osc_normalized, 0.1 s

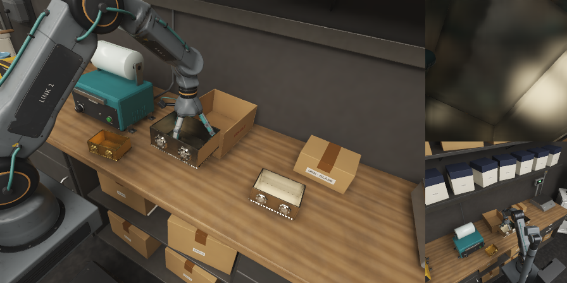R 548 -155 1028, -4 -10 -99, 100 -4 -4, 142, tips 0 -76 147, 85 39 142, -84 38 143. Camera -55 -531 1557, 72 33 -61, 49 -87 10

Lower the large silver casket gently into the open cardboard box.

[0.029, 0.007, 0.062, 0.004, -0.009, 0.105, -1.00, 0.000, -0.006, -0.001, 0.000, 0.000, 0.000, 0.000, 0.000, 0.000]
